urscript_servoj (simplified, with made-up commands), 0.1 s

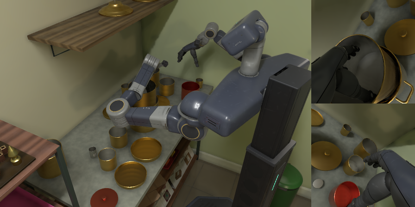R joints 54 80 -55 95 69 -89 17, 539 -262 285, 0 0 -100, 97 24 0, 96, tips 15 -12 123, 21 106 124, 4 106 125, -13 107 122, -28 104 102. L joints 23 84 -74 87 59 -90 54, 547 62 207, -14 3 -99, -99 8 15, 96, tips 17 0 126, 24 -126 114, 4 -126 120, -14 -122 115, -27 -87 109. Torso joints 523. Base. Camera -352 776 970, 61 -54 -58, -67 -74 -1
right: servoj([0.9478, 1.4012, -0.9668, 1.6514, 1.2055, -1.5619, 0.2922])
right: rq_move(0)
right: set_thumb([0.015, -0.012, 0.123])
right: set_index([0.021, 0.106, 0.124])
right: set_middle([0.004, 0.106, 0.125])
right: set_ring([-0.013, 0.107, 0.122])
right: set_little([-0.028, 0.104, 0.102])
left: servoj([0.4048, 1.4691, -1.2871, 1.5237, 1.0256, -1.5717, 0.9367])
left: rq_move(0)
left: set_thumb([0.017, 0.000, 0.126])
left: set_index([0.024, -0.126, 0.114])
left: set_middle([0.004, -0.126, 0.120])
left: set_ring([-0.014, -0.122, 0.115])
left: set_little([-0.027, -0.087, 0.109])
set_torso([0.523])
set_base([0.000, 0.000, 0.0000])

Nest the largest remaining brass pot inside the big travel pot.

right: servoj([0.9487, 1.4007, -0.9667, 1.6528, 1.2054, -1.5620, 0.2924])
left: servoj([0.4047, 1.4724, -1.2849, 1.5259, 1.0253, -1.5739, 0.9383])
left: set_thumb([0.020, 0.032, 0.113])
left: set_index([0.027, -0.134, 0.107])
left: set_middle([0.004, -0.135, 0.115])
left: set_ring([-0.019, -0.133, 0.108])
